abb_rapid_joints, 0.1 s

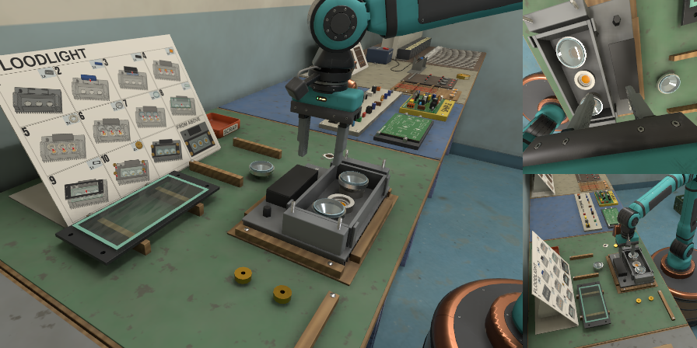R joints -46 0 104 0 75 118, 467 428 115, 0 0 -100, 95 31 0, 57. Camera 86 911 388, 66 -59 -47, -65 -76 4
MoveAbsJ [-46.5,0.1,104.5,0.2,75.4,118.4], vmax, fine, tool0;
g_MoveTo 57.0;

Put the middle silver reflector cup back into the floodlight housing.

MoveAbsJ [-41.1,5.8,97.8,0.0,76.4,113.1], vmax, fine, tool0;
